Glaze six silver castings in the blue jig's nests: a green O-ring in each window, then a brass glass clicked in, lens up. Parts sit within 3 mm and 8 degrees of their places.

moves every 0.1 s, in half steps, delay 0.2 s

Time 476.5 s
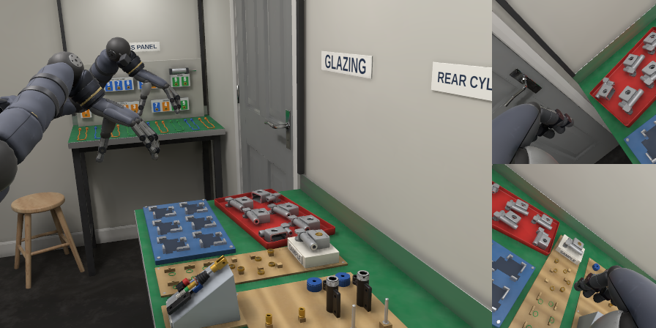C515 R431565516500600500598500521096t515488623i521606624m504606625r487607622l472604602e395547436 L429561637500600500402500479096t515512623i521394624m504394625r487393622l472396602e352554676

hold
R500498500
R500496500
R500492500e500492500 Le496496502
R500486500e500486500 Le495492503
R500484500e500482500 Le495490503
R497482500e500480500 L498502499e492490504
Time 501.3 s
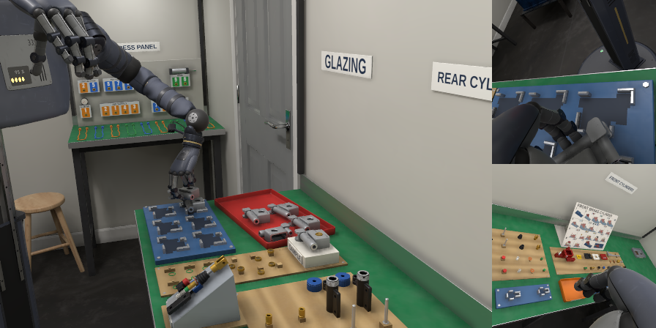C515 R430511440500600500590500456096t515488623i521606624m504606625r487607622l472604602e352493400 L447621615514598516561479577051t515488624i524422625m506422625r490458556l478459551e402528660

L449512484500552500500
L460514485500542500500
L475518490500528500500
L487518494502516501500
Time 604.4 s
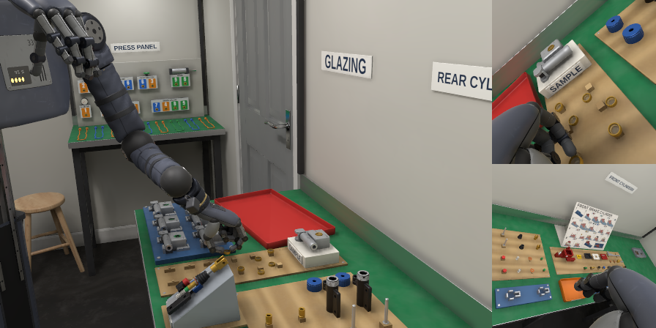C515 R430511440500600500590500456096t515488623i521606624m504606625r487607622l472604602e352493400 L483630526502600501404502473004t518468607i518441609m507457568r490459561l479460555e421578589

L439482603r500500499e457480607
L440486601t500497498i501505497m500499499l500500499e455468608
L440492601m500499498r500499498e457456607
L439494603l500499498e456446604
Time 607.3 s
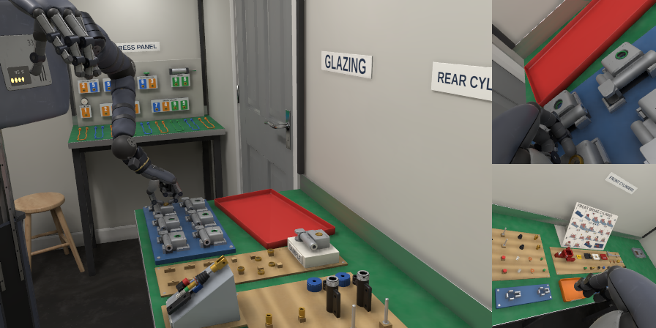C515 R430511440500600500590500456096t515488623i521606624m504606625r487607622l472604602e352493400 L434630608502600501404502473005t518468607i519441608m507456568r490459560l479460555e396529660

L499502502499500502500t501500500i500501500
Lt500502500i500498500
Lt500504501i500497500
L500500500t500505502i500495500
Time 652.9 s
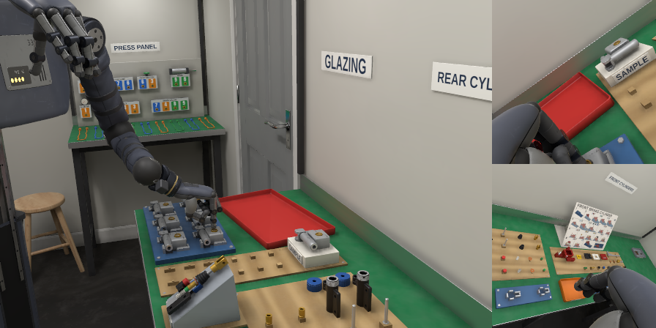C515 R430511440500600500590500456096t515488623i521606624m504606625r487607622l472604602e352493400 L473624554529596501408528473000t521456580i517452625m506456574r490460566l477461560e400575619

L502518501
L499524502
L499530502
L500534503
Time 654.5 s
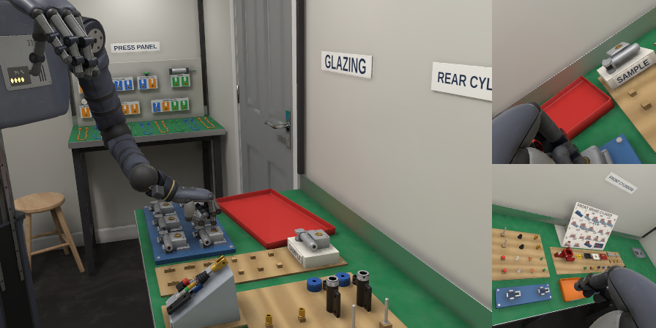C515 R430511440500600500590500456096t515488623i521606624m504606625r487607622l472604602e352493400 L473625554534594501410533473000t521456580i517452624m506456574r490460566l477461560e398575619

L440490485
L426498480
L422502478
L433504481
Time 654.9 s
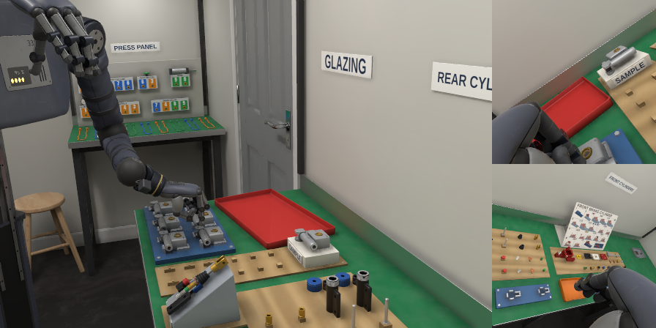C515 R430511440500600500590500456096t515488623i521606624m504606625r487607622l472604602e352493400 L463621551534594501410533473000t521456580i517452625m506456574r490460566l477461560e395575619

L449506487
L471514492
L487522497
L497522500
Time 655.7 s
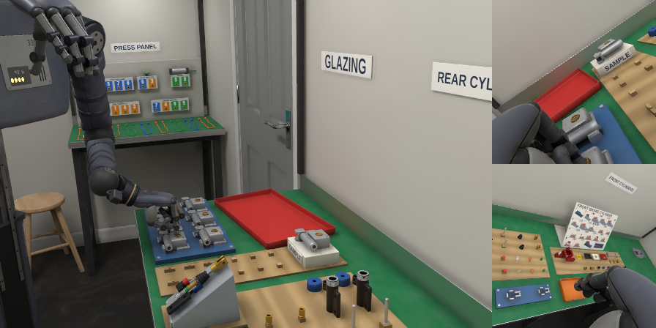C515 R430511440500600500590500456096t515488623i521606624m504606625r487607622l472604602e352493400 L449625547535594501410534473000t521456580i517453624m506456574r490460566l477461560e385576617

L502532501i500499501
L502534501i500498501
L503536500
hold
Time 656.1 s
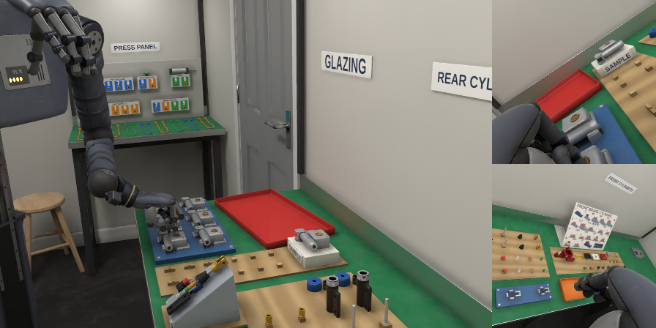C515 R429511440500600500590500456096t515488623i521606624m504606625r487607622l472604602e352493400 L449626547536593500410535472000t521456580i517453624m506456574r490460566l477461560e386576617

L504536501
hold
hold
L504514501i500501500
L505494504
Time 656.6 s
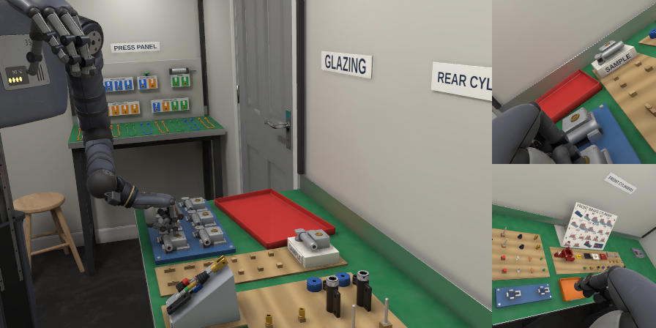C515 R428511440500600500590500456096t515488623i521606624m504606625r487607622l472604602e352493400 L448626547537593500411535472000t521456580i517452625m506456574r490460566l477461560e385577616

L504480511
L497470523
L484478551
L476492576e496454574
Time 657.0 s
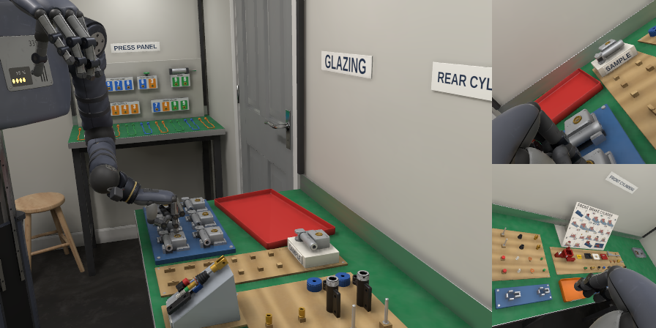C515 R431511440500600500590500456096t515488623i521606624m504606625r487607622l472604602e352493400 L449623549534594501409533473000t521456580i517453624m506456574r490460566l477461560e385576618

L475500591
L478502593
L481502583
L484504564
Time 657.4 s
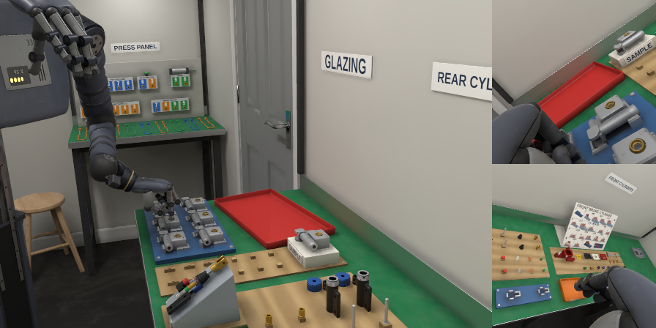C515 R429511440500600500590500456096t515488623i521606624m504606625r487607622l472604602e352493400 L444621563534594501410533473000t521456580i517454624m506456574r490460566l477461560e384567632

L488514537
L493522515
L497524503
L500522500e505506497
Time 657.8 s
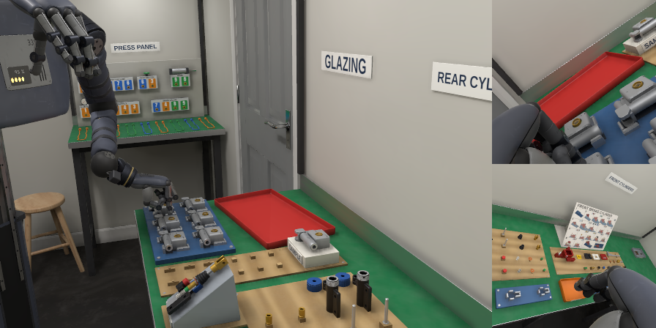C515 R430511440500600500590500456096t515488623i521606624m504606625r487607622l472604602e352493400 L441623577534594500409533473000t521456580i517454624m506456574r490460566l477461560e383556643

L500518500
L499524502i500498501
L499528502
L500532503
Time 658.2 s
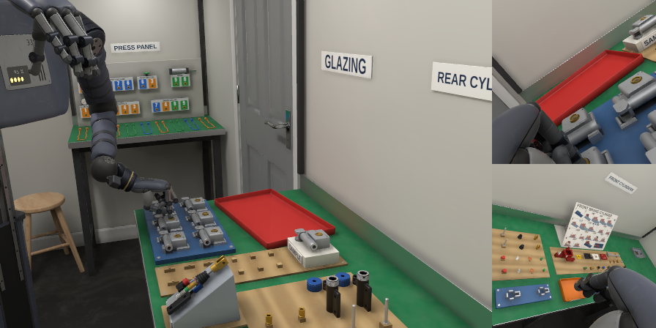C515 R429511440500600500590500456096t515488623i521606624m504606625r487607622l472604602e352493400 L441626578535594500410534473000t521456580i517453624m506456574r490460566l477461560e383557643

L502534501
L503536503
L503536503
hold
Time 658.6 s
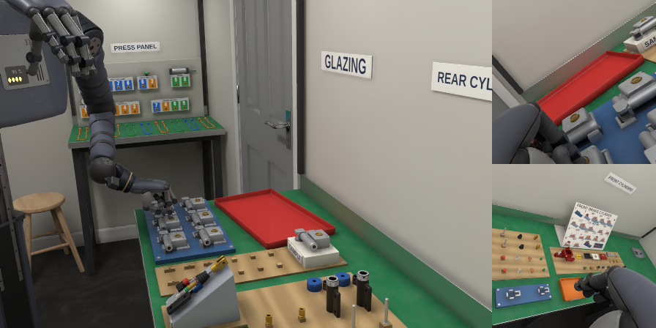C515 R428511440500600500590500456096t515488623i521606624m504606625r487607622l472604602e352493400 L440626578537593501411535473000t521456580i517451625m506456574r490460566l477461560e383558642

Li500501500
hold
L503534503
L503516503i500499500
L503498503
L509482505i500501500
L516470506
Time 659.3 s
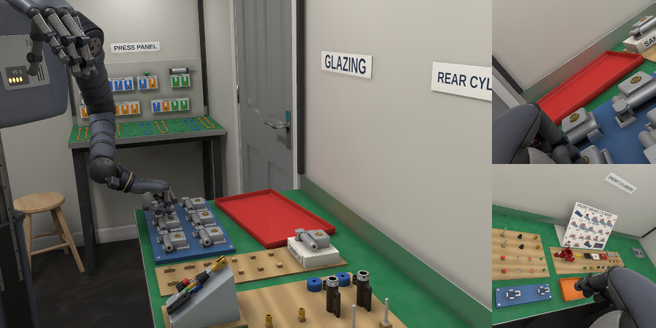C515 R429511440500600500590500456096t515488623i521606624m504606625r487607622l472604602e352493400 L440626577536593501410535473000t521456580i517451625m506456574r490460566l477461560e383558642

L534476509
L555490514e540490512
L574498520e549490509
L582502520
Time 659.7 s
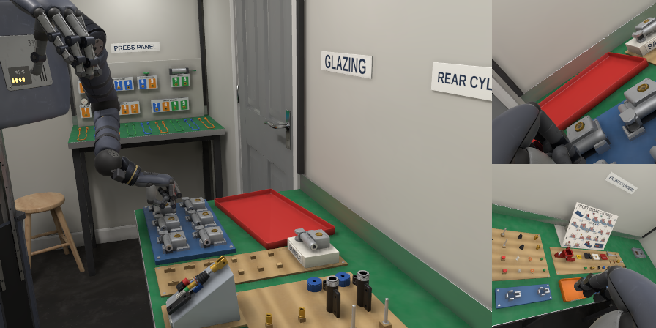C515 R430511440500600500590500456096t515488623i521606624m504606625r487607622l472604602e352493400 L445622579534594501410533473000t521456580i517453624m506456574r490460566l477461560e385556645

L570504519
L550506515
L525512507
L507520501
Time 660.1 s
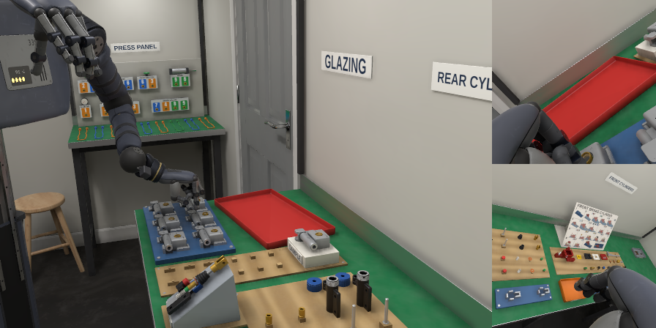C515 R430511440500600500590500456096t515488623i521606624m504606625r487607622l472604602e352493400 L461622583534594501409533473000t521456580i517452624m506456574r490460566l477461560e395554646

L500522500
L500520500
L500520500
L498524499
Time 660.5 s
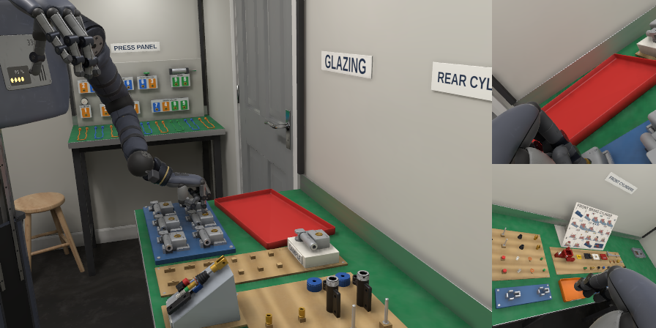C515 R430511440500600500590500456096t515488623i521606624m504606625r487607622l472604602e352493400 L464625584534594501410533473000t521456580i517452624m506456574r490460566l477461560e396555645

L500528500i500499500
L500532500
L502536501
L500538503i500498501
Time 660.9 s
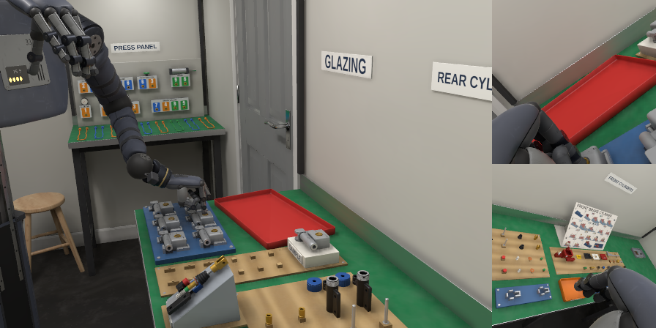C515 R429511440500600500590500456096t515488623i521606624m504606625r487607622l472604602e352493400 L464626584536593501410535473000t521456580i517452624m506456574r490460566l477461560e395556644

Li499497501
Li500498501
Li500501500
L503536503i500499500
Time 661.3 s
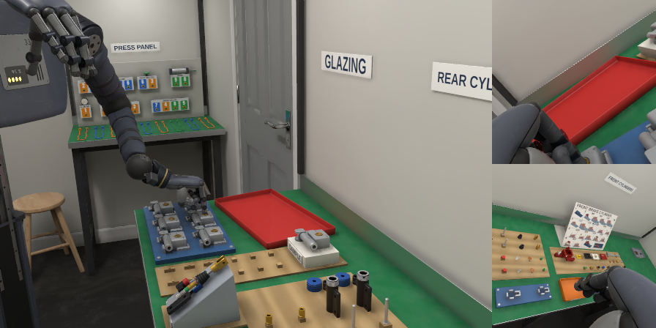C515 R428511440501600500590500456096t515488623i521606624m504606625r487607622l472604602e352493400 L464626584537593501411535473000t521456580i517452625m506456574r490460566l477461560e395556644

L503534503i500501500
L502516501e509498502
L500496503i500502499
L503480513i500502499
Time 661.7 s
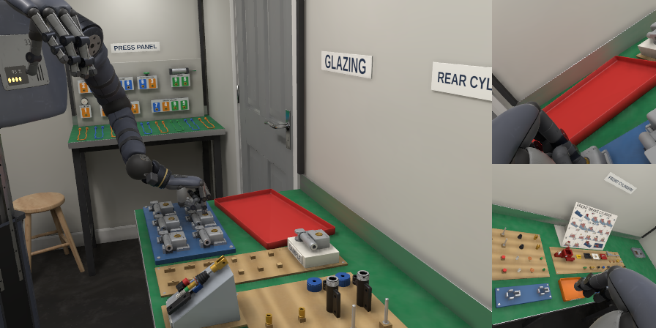C515 R428511440500600500590500456096t515488623i521606624m504606625r487607622l472604602e352493400 L464626584537593501411536473000t521456580i517451625m506456574r490460566l477461560e395556644

L497470523i500501500
L482480550
L476492576
L475498591e510418547
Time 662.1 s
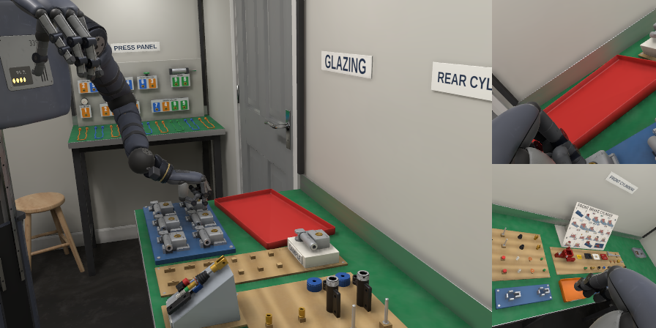C515 R431511440500600500590500456096t515488623i521606624m504606625r487607622l472604602e352493400 L464623587534594501409533473000t521456580i517452624m506456574r490460566l477461560e397552648

L478502593e517416542
L481504580
L483504561
L488512537
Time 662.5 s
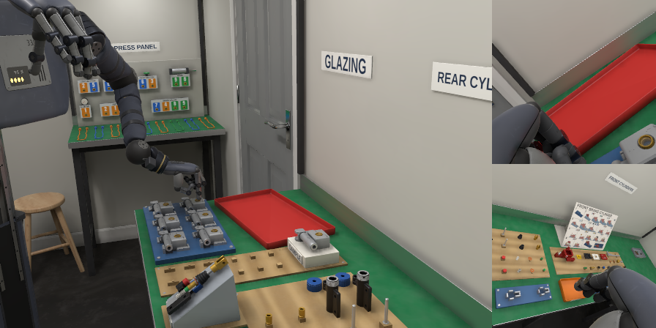C515 R430511440500600500590500456096t515488623i521606624m504606625r487607622l472604602e352493400 L459621605534594500409533473000t521456580i517452624m506456574r490460566l477461560e399535658

L493522515
L497524503
L499522502
L500518500
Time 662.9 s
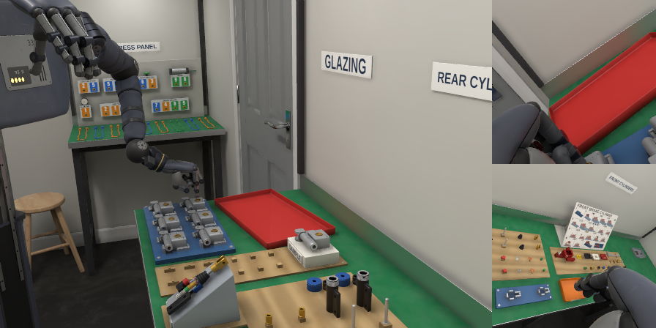C515 R430511440500600500590500456096t515488623i521606624m504606625r487607622l472604602e352493400 L456624614534594500409533473000t521456580i517452624m506456574r490460566l477461560e398530660

L499524502i500498501
L499530502
L500532500
L502534501
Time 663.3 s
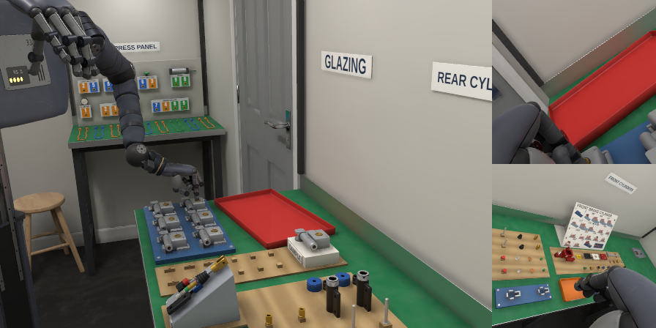C515 R429511440500600500590500456096t515488623i521606624m504606625r487607622l472604602e352493400 L456626614536593501410534473000t521456580i517453624m506456574r490460566l477461560e397532659

L503536503i500498501
hold
hold
L503518503i500499500
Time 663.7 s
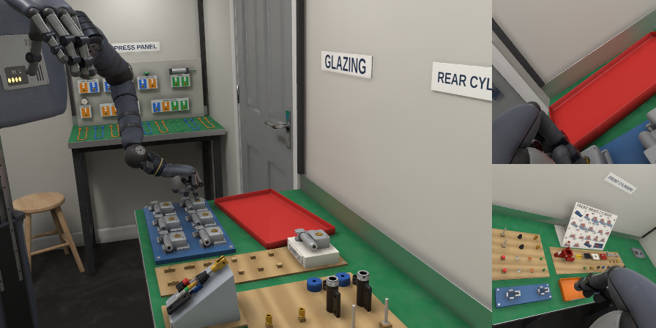C515 R428511440501600500590500456096t515488623i521606624m504606625r487607622l472604602e352493400 L456626614537593501411536473000t521456580i517452624m506456574r490460566l477461560e396533659

L503500503e516484506
L503484503
L491472498i499498501
L460474488i500501500
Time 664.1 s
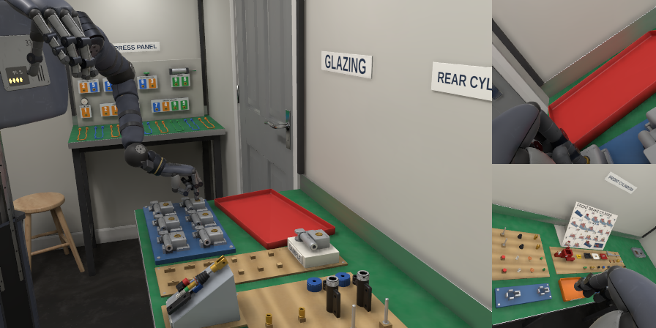C515 R429511440500600500590500456096t515488623i521606624m504606625r487607622l472604602e352493400 L456626614535594501410534473000t521456580i517451625m506456574r490460566l477461560e397531659

L436488481
L422498478
L422502478e458512497
L436504481e477512497
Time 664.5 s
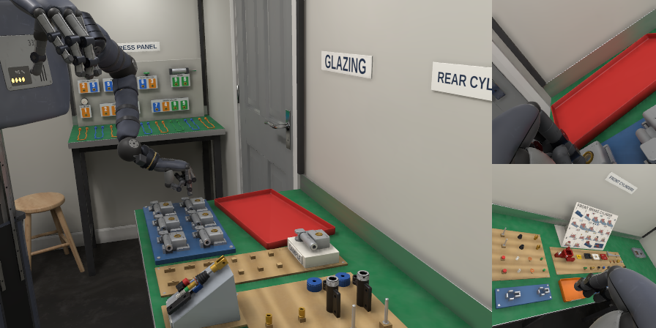C515 R430511440500600500590500456096t515488623i521606624m504606625r487607622l472604602e352493400 L448621612534594501409533473000t521456580i517451625m506456574r490460566l477461560e396528661

L450506485e491512495
L471514492e494514495
L487522497
L496524499
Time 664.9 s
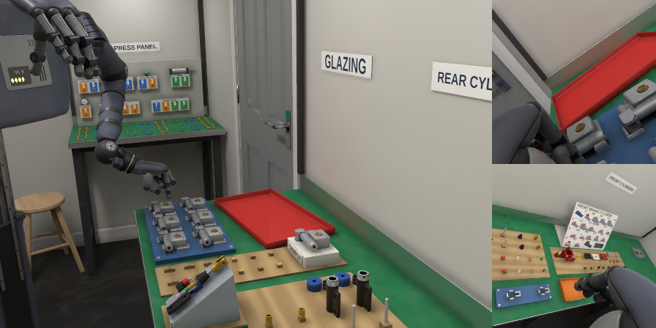C515 R430511440500600500590500456096t515488623i521606624m504606625r487607622l472604602e352493400 L435622608534594501410533473000t521456580i517452625m506456574r490460566l477461560e390531660

L500520500
L500518500
L500524500
L502528501
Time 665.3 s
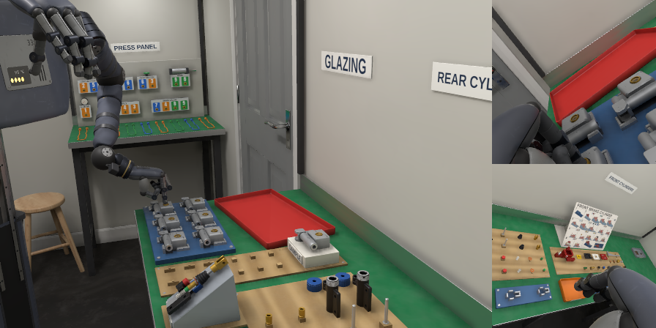C515 R430511440500600500590500456096t515488623i521606624m504606625r487607622l472604602e352493400 L432626607535594501410534473000t521456580i517452625m506456574r490460566l477461560e388534658

L503532503
L503534503i500502499
L505536504
Li501504499
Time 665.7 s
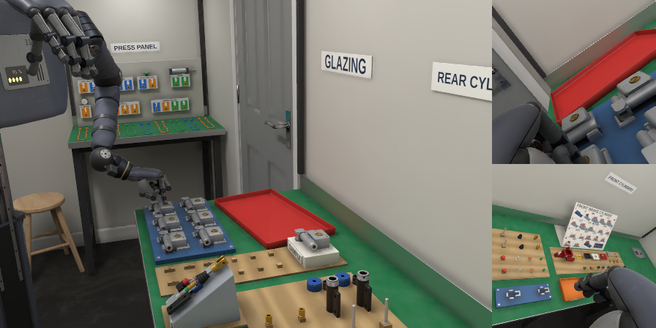C515 R429511440500600500590500456096t515488623i521606624m504606625r487607622l472604602e352493400 L431626607536593501410535473000t521456580i517450625m506456574r490460566l477461560e386535658

Li501506498
hold
hold
L505516504
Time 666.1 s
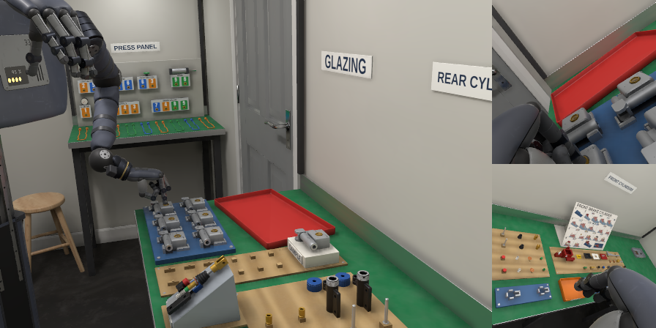C515 R428511440500600500590500456096t515488623i521606624m504606625r487607622l472604602e352493400 L431626607537593501411536473000t521456580i517450625m506456574r490460566l477461560e386535658

L503492503i501506498
L503454500e541462516
L497418495i500502499e577444519
L481416485i500498501e575454512
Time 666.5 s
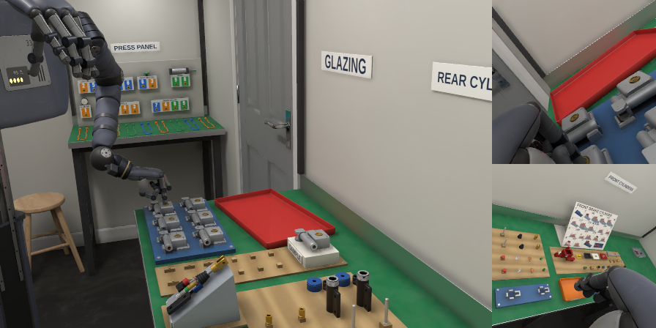C515 R430511440500600500590500456096t515488623i521606624m504606625r487607622l472604602e352493400 L432625607535594501410534473000t521456580i517453624m506456574r490460566l477461560e387534658

L472430480i499497501e553474502
L477452481e533490498
L485472487e520498498
L491488495i500499500
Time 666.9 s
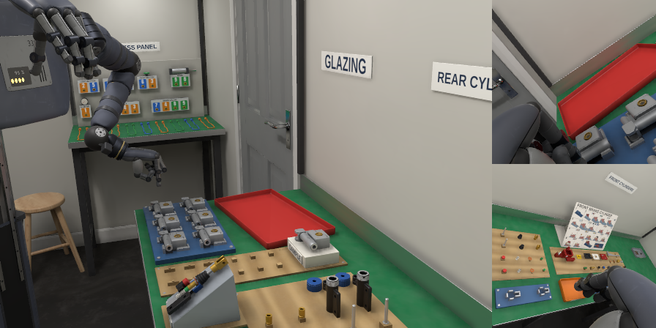C515 R430511440500600500590500456096t515488623i521606624m504606625r487607622l472604602e352493400 L429609605534594501409533473000t521456580i517453624m506456574r490460566l477461560e402525661

hold
L498500499
Li500501500
Li500502500
